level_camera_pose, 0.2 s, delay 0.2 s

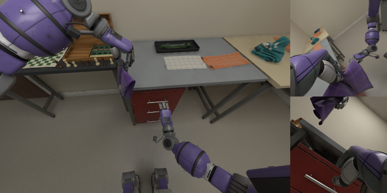R 103 576 311, -7 53 85, -5 -85 52, 32, tips 15 23 124, 21 70 125, 4 71 125, -12 72 122. L -85 268 347, 0 100 0, -100 0 -2, 0, tips 15 -38 125, 23 -51 126, 5 -51 126, -13 -47 122. Base. Head -5 55. Camera 1261, 0 82 57, 100 0 0
R526644328493553585495415552032t500500500i500500500m500500500r500500500 L479567337500600500400500498000t500500500i500500500m500500500r500500500 B500500500 E500500

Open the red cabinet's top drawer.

R526654336493553584495415553034t500499500i500501500m500500501 Lt504467484i495520489m500511494
